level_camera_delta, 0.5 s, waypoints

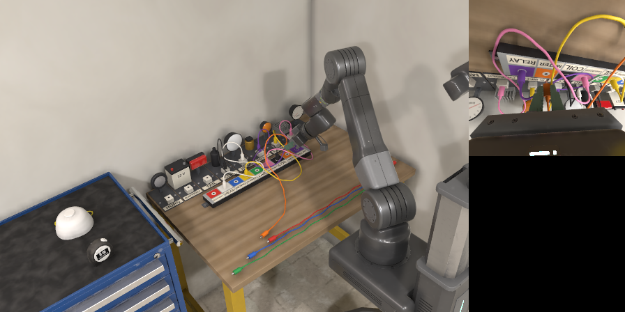R 118 1134 1578, -56 74 38, -56 0 -83, 13. Base. Camera 1205, -6 59 80, 100 9 0

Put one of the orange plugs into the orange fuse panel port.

R500514500500500500487 B500500500
